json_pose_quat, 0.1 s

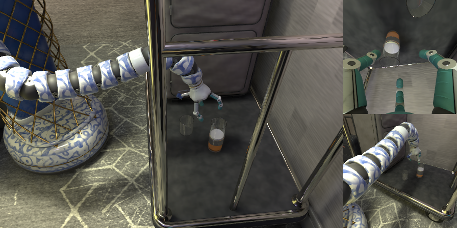R 806 318 459, 33 21 -92, -4 98 21, 94, tips 0 -55 146, 48 27 146, -48 27 146. Camera 1207 -491 1307, -43 57 -70, 80 60 0
{"arm": {"position": [0.806, 0.318, 0.459], "rotation": [0.170, -0.004, 0.980, 0.106], "gripper": 0.094, "thumb": [0.000, -0.055, 0.146], "index": [0.048, 0.027, 0.146], "middle": [-0.048, 0.027, 0.146]}}

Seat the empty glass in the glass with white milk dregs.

{"arm": {"position": [0.781, 0.318, 0.458], "rotation": [0.170, 0.000, 0.980, 0.105], "thumb": [0.000, -0.056, 0.146], "index": [0.047, 0.027, 0.146]}}
